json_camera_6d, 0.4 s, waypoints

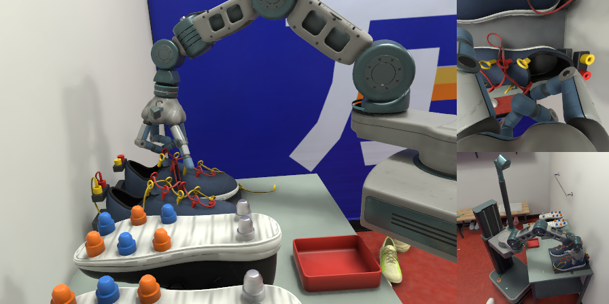R -177 13 921, -13 95 27, -67 -29 69, 82, tips 0 -124 137, 8 0 129, 0 -23 98, -8 0 129. Base. Camera 433, -7 -94 -34
{"arm": {"position": [-0.177, 0.013, 0.921], "rotation": [-0.734, 0.094, -0.672, -0.667, -0.287, 0.688], "gripper": 0.082, "thumb": [0.000, -0.124, 0.137], "index": [0.008, 0.000, 0.129], "middle": [0.000, -0.023, 0.098], "ring": [-0.008, 0.000, 0.129]}, "base": [0.000, 0.000, 0.000]}

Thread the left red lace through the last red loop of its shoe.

{"arm": {"position": [-0.181, -0.004, 0.934], "rotation": [-0.734, 0.094, -0.672, -0.666, -0.288, 0.688], "gripper": 0.083, "thumb": [0.000, -0.126, 0.136], "index": [0.002, 0.000, 0.125], "middle": [0.000, -0.023, 0.098], "ring": [-0.001, 0.000, 0.124]}, "base": [0.000, 0.000, 0.001]}
